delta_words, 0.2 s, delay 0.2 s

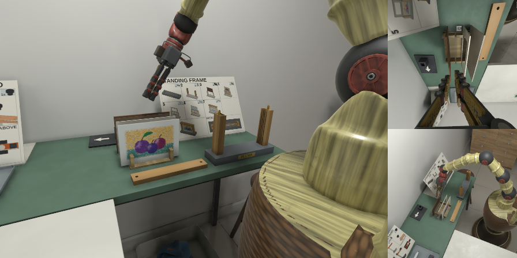R -157 147 761, -45 87 -20, 43 2 -90, 13. Base. Camera 1163, 1 35 94, 100 -3 0

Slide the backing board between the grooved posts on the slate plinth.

R left 22 down 26 away 1 tipaway 1 B500500500
